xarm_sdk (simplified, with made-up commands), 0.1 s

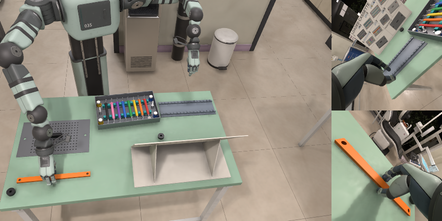R 618 -377 12, 1 1 -100, 94 -34 1, 29, tips 13 19 104, 19 60 105, 5 60 105, -8 34 55. L 418 370 148, 1 1 -100, -94 34 -1, 7, tips 12 -25 105, 13 -53 106, 5 -37 62, -8 -34 55. Base. Camera 1203 -308 1048, -52 38 -77, 48 87 11
right.set_servo_cartesian([617.6, -376.9, 12.4, 179.7, -0.4, 70.1])
right.set_gripper_position(301)
right.move_thumb(12.8, 18.8, 104.1)
right.move_index(19.4, 59.7, 105.3)
right.move_middle(5.2, 60.2, 105.4)
right.move_ring(-8.2, 34.3, 55.3)
left.set_servo_cartesian([417.9, 370.2, 148.0, -179.6, 0.8, -109.6])
left.set_gripper_position(76)
left.move_thumb(12.4, -25.3, 104.8)
left.move_index(12.6, -53.3, 105.8)
left.move_middle(5.5, -36.8, 62.0)
left.move_ring(-8.5, -34.2, 55.3)
base.move(0.0, 0.0, 0.0)

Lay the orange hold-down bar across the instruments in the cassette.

right.set_servo_cartesian([617.4, -376.2, 11.7, 179.7, -0.5, 70.1])
right.set_gripper_position(252)
right.move_thumb(12.8, 21.8, 104.1)
right.move_index(19.4, 55.7, 105.3)
right.move_middle(5.2, 55.2, 105.4)
right.move_ring(-8.2, 34.4, 55.4)
left.set_servo_cartesian([418.1, 370.1, 148.0, -179.6, 0.7, -109.6])
left.set_gripper_position(75)
left.move_thumb(12.5, -25.2, 104.8)
left.move_index(12.4, -53.2, 105.8)
left.move_middle(5.5, -36.8, 62.2)
left.move_ring(-8.4, -33.9, 54.8)
base.move(0.0, 0.2, 0.0)
